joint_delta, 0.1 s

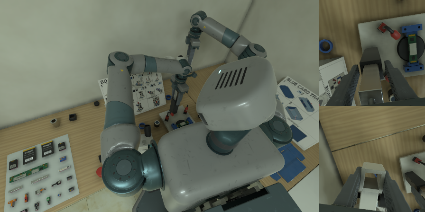R joints 95 33 -82 72 -90 103 -38, 725 -268 317, -1 -1 -100, -97 22 0, 40. L joints 95 -2 -105 88 95 -75 9, 543 -135 155, 0 0 -100, -99 -17 0, 53. Torso joints 752. Base. Camera -62 220 909, 59 -24 -77, -29 -95 8

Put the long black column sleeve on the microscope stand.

R500502503501502499500490 L500500500500500500500500 B500500500
